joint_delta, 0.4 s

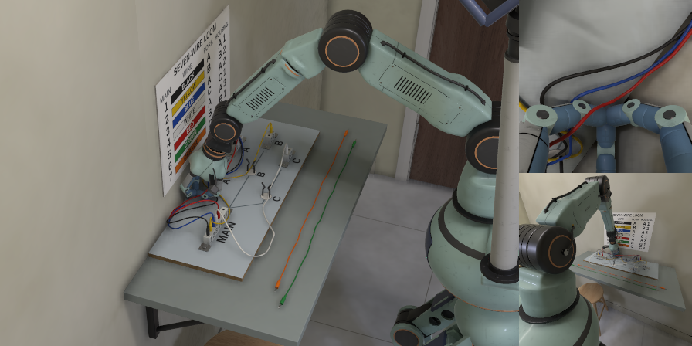R joints -7 48 84 -9 20 13, 642 67 22, 35 0 -94, 94 1 35, 0, tips 0 -6 135, 6 4 136, -7 5 135. Torso joints 274. Base. Camera -15 1445 1254, 26 -75 -61, -94 -35 2

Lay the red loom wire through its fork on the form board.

R502502467533581466539t500478500i522512500m479512500 B500500500
